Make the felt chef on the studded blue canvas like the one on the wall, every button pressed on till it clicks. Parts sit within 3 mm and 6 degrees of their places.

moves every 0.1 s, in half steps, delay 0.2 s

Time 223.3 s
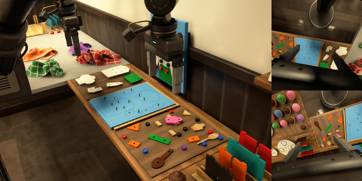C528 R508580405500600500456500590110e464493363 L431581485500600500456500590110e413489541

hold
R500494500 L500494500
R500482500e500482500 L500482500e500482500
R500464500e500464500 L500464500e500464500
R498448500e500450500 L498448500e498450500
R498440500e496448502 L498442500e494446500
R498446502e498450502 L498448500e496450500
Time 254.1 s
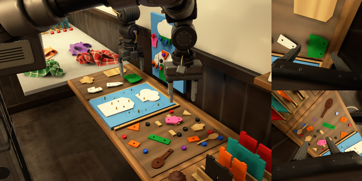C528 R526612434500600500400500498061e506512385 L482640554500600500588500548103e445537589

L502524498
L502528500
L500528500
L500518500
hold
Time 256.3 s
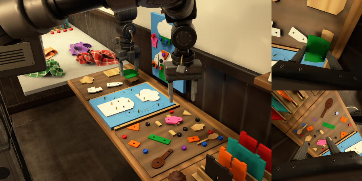C528 R526612434500600500400500498061e505512385 L478635540500600500587500549069e449535584

L459504381e542516409
L459504381e540512403
L459502383
L459502383
L459502383
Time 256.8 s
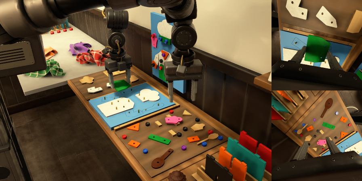C528 R526612434500600500400500498061e505512385 L468636511500600500587500549069e459540564

L464506397
L470512421
L481520450
L491526476
L498524494
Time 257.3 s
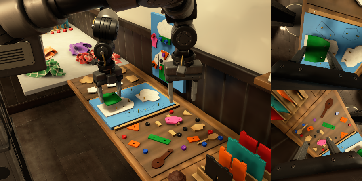C528 R526612434500600500400500498061e505512385 L460638485500600500587500549069e464545540

L500512502
hold
hold
hold
L500500500
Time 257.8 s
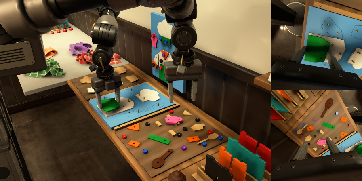C528 R526612434500600500400500498061e505512385 L459642482500600500587500549069e464548537

hold
hold
hold
L498510500
L498518500
L498520500
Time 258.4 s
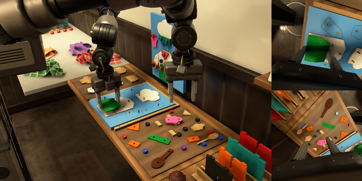C528 R526612434500600500400500498061e505512385 L459642482500600500587500549069e464548537

L500514500
L500508500
hold
hold
hold
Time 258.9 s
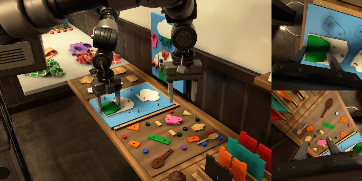C528 R526612434500600500400500498061e505512385 L459645482500600500587500549069e464551536

L500500502500500500510
hold
hold
hold
hold
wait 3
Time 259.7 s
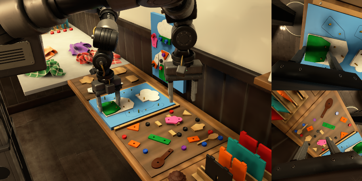C528 R526612434500600500400500498061e505512385 L459645482500600500587500549070e464551537

L498486500
L498462500e506466500
L490448520e508440516
L475450555e505432542
L458468589e496454574
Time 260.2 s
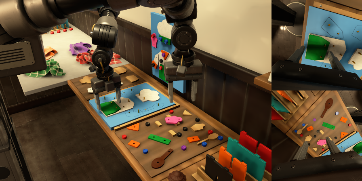C528 R526612434500600500400500498061e505512385 L458643482500600500587500549079e464549537

L451486609e486478598
L449500615e478494607
L447506617
L447504611
L448504605
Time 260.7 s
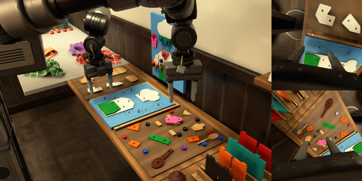C528 R526612434500600500400500498061e505512385 L449636502500600500587500549079e462539554

L458510587
L471520559e462530567
L487522530e477526537
Le488518516
hold
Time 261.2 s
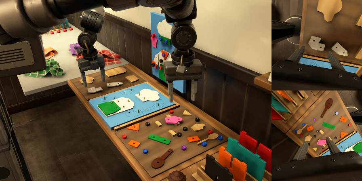C528 R526612434500600500400500498061e505512385 L437639526500600500587500549079e452542578

hold
hold
hold
hold
hold
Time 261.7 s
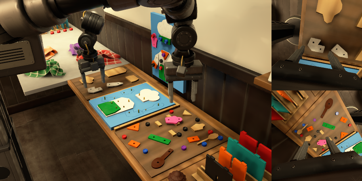C528 R526612434500600500400500498061e505512385 L438640526500600500587500549079e450545580

L498516496
L496532494
L494540496
L498536500
L498522500
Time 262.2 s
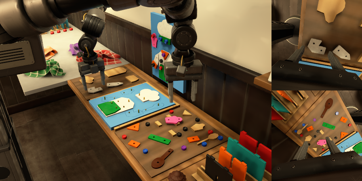C528 R526612434500600500400500498061e505512385 L437643526500600500587500549079e450547579

L500508500
hold
hold
L500500500500500500460
L500500500500500500460
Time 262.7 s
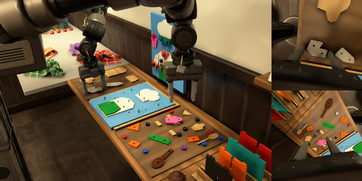C528 R526612434500600500400500498061e505512385 L437647526500600500587500549079e449552579

L500500500500500500460
L498500500500500500460
L500500500500500500490
L500500500500500500490
L500486500500500500490
L500462500
